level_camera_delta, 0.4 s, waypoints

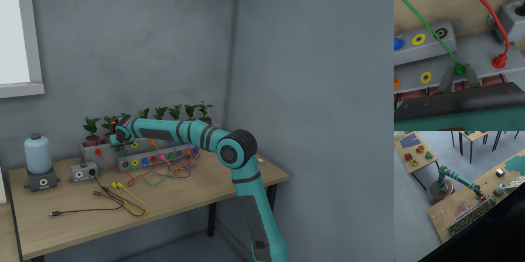R -348 791 1548, -32 77 55, -86 0 -50, 29. Camera 910, 2 40 92, 100 -5 0

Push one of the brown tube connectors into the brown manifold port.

R510472456500492500500
